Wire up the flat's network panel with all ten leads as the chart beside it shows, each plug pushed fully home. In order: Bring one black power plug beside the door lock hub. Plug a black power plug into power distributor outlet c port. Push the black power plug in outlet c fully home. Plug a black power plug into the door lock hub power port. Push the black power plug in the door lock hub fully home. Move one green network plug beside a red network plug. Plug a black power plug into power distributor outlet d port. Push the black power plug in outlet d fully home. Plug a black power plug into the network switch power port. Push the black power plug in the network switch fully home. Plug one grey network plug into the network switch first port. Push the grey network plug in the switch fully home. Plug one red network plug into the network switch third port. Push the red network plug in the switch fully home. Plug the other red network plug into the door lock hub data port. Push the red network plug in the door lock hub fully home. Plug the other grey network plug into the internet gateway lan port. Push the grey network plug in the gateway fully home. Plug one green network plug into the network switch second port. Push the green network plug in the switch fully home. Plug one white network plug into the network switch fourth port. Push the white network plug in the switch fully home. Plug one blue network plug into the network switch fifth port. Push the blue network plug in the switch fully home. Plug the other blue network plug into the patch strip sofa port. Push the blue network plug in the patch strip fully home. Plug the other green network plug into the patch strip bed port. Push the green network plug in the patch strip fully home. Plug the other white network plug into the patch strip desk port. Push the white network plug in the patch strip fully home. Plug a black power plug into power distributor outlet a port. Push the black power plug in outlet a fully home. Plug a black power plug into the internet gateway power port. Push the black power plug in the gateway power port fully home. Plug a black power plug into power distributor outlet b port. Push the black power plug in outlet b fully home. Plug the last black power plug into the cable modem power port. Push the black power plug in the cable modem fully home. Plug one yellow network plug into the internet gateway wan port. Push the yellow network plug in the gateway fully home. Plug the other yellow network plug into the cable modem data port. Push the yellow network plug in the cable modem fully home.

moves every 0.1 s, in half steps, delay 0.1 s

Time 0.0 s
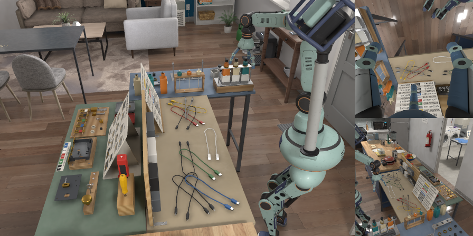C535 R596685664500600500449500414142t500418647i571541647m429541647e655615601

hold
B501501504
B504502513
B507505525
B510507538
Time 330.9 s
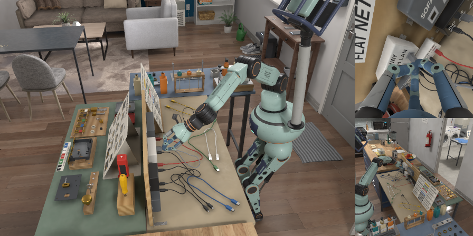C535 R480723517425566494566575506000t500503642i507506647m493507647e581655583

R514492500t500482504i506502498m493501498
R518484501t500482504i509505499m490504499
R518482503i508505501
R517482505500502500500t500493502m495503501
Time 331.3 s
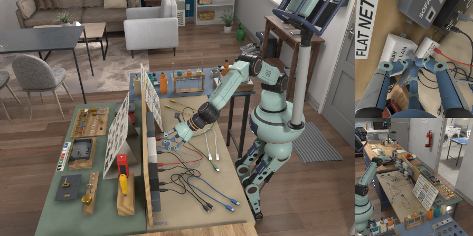C535 R484720517425565494565576506016t500484646i514508646m486508646e584652585

R527478509500504500500i502501501m498501501
R540468515500510500500t500496500i503502500m497502500
R557462532500520498500t500497500m497502500
R570462551500528498500
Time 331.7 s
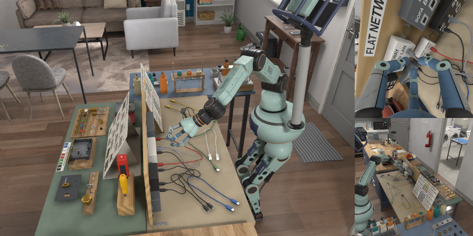C535 R490715520424565498565576502023t500480646i517510646m483510646e587647586

R577476572500538498500
R576492592500546498500
R570506601500550498500
R563516606500554498500
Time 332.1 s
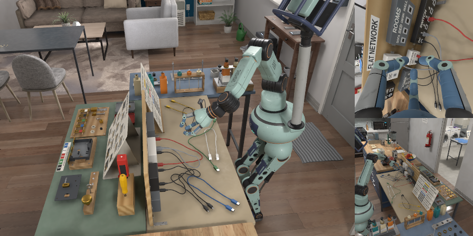C535 R507711538427566519563575482026t500479646i518511646m481511646e596637592

R559526607501558496500
R554530609501560496500
R550534608500560498500
R548540608500562498500
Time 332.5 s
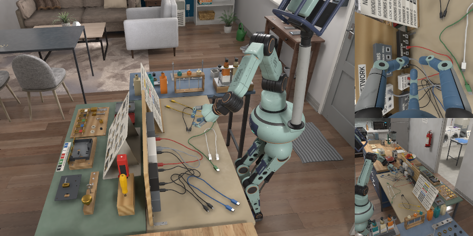C535 R520716562442567546551574457027t500479646i518511646m481511646e599632596

R548544610501564496500
R545546605501562496500
R545552605500560498500
R545556607500560498500
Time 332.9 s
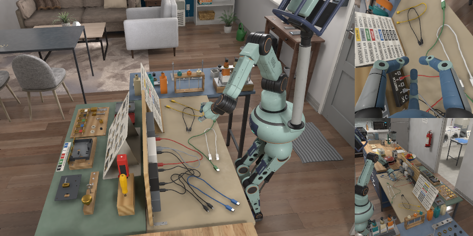C535 R531726586468567567528574439027t500479646i518511646m481511646e595632599

R543560605500558498500
R541566602498556498500
R542572599498552498500
R539574592498546500500
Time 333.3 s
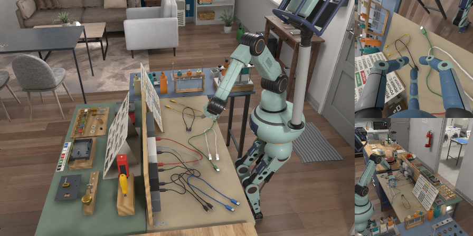C535 R542739609499568573500573432027t500479646i518511646m481511646e588634604

R535574581500540500500
R529572570500532498500
R520562550498520500500
R515550533498510500500
